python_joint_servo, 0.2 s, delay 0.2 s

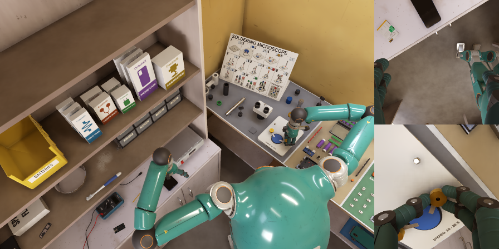R joints 97 83 -79 133 -88 77 81, 369 -226 42, -1 2 -100, -99 16 1, 13, tips 0 -16 144, 12 15 146, -12 14 146. L joints 125 138 -81 138 -63 104 -62, 223 421 205, 0 0 -100, 0 -100 0, 126, tips 0 75 145, 12 -74 147, -12 -74 147. Torso joints 430. Base. Camera -253 332 1350, 55 -3 -84, -19 -98 -9
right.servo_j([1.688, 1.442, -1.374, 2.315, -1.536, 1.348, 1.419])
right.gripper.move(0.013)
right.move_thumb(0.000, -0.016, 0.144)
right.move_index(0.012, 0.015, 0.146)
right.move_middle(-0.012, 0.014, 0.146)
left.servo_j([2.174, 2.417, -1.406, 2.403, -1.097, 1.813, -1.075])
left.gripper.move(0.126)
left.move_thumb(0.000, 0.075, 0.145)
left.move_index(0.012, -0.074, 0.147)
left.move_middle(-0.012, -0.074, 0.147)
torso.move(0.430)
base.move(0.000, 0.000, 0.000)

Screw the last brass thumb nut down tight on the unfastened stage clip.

right.servo_j([1.684, 1.449, -1.375, 2.317, -1.535, 1.349, 2.365])
right.gripper.move(0.000)
right.move_thumb(0.000, 0.009, 0.131)
right.move_index(0.012, -0.005, 0.137)
right.move_middle(-0.012, -0.005, 0.138)
left.servo_j([2.173, 2.417, -1.410, 2.405, -1.099, 1.810, -1.075])
